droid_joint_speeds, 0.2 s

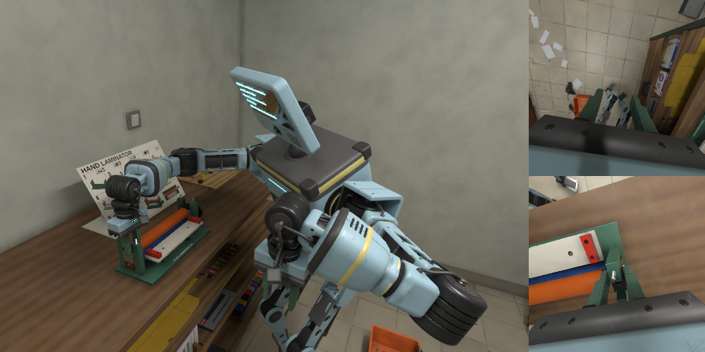R joints 115 19 -83 65 -93 96 -80, 618 -129 110, 0 1 -100, 80 59 0, 27. L joints 127 71 -75 123 107 -109 -94, 380 338 221, 0 0 -100, 51 -86 0, 48. Torso joints 416. Base. Camera 671 725 719, -47 -78 -41, -87 50 5

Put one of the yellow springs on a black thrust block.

[0.06, 0.00, 0.02, 0.00, 0.03, 0.06, 0.00, 0.75, 0.00, 0.00, 0.00, 0.01, 0.00, 0.00, 0.00, 0.56, 0.000, 0.000, 0.000, 0.00]
